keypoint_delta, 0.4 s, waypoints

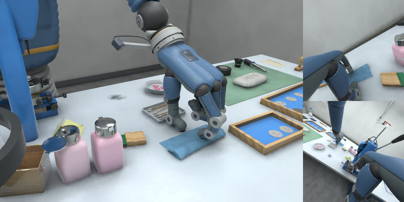R -444 92 782, 0 100 0, 55 0 -84, 154, tips 26 -17 196, 37 167 199, 7 168 200, -22 168 194. L 112 336 505, 12 98 -14, -66 18 73, 22, tips 29 -42 177, 31 -108 178, 11 -70 118, -18 -64 106. Camera 346, 1 44 90, 100 -3 0

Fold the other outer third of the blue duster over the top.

R500500500500500500500500500 L498499502490501514497504507t500501500i500503500m499500501r500499500
